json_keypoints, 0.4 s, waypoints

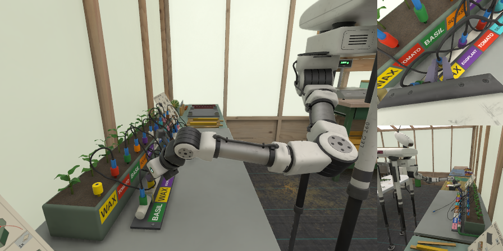R 832 243 82, 59 -41 -70, -56 -83 0, 12. Base. Camera 655 771 413, 9 -96 -28, -100 -9 -2
{"arm": {"points": [760.8, 292.0, 165.9, 841.1, 256.7, 82.4, 822.9, 230.0, 82.4]}, "base": [0.0, 0.0, 0.000]}

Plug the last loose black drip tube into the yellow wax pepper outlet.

{"arm": {"points": [760.7, 292.1, 165.7, 845.0, 262.5, 82.4, 818.9, 224.2, 82.4]}, "base": [0.0, -0.2, 0.000]}
